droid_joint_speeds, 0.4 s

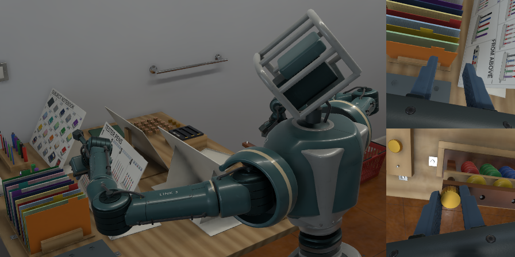R joints 80 84 -90 103 -94 81 105, 388 -453 178, 0 0 -100, 100 9 0, 25. L joints 80 51 -78 89 67 -52 -155, 651 243 290, 68 -23 -70, -31 -95 1, 35. Torso joints 491. Base. Camera -472 1038 994, 60 -70 -38, -76 -65 -1

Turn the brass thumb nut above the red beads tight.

[-0.01, 0.00, 0.00, 0.00, 0.00, 0.00, 0.03, 1.00, 0.00, 0.00, 0.00, 0.00, 0.00, 0.00, 0.00, 0.68, 0.000, 0.000, 0.000, 0.000]
